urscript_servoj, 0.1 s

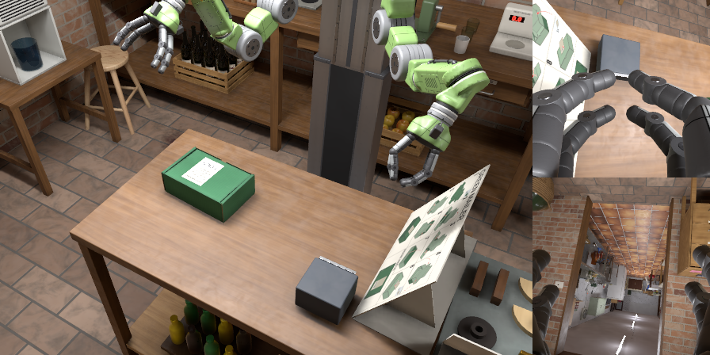R joints 14 4 46 103 46 -126 -58, 601 -321 440, 77 -16 -62, 8 98 -16, 124, tips 18 -70 147, 18 70 147, -18 70 147, -18 -70 146. L joints 39 -11 81 49 72 -113 108, 569 413 327, 63 -21 -75, 6 -95 32, 10, tips 18 13 147, 18 -13 147, -18 -13 146, -18 13 147. Torso joints 823. Base. Camera 1419 601 1071, -62 -40 -67, -54 84 -1
servoj([0.2470, 0.0724, 0.8049, 1.7911, 0.8115, -2.2046, -1.0127]) # right
rq_move(4) # right
set_thumb([0.018, -0.070, 0.147]) # right
set_index([0.018, 0.070, 0.147]) # right
set_middle([-0.018, 0.070, 0.147]) # right
set_ring([-0.018, -0.070, 0.146]) # right
servoj([0.6865, -0.1868, 1.4066, 0.8539, 1.2487, -1.9773, 1.8805]) # left
rq_move(235) # left
set_thumb([0.018, 0.013, 0.147]) # left
set_index([0.018, -0.013, 0.147]) # left
set_middle([-0.018, -0.013, 0.146]) # left
set_ring([-0.018, 0.013, 0.147]) # left
set_torso([0.823])
set_base([0.000, 0.000, 0.0000])

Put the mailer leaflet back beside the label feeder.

servoj([0.2451, 0.0724, 0.8054, 1.7917, 0.8100, -2.2054, -1.0119]) # right
rq_move(5) # right
set_middle([-0.018, 0.070, 0.146]) # right
servoj([0.6874, -0.1850, 1.4059, 0.8521, 1.2496, -1.9783, 1.8803]) # left
rq_move(234) # left
set_middle([-0.018, -0.013, 0.147]) # left
set_base([-0.012, 0.053, -0.0039])
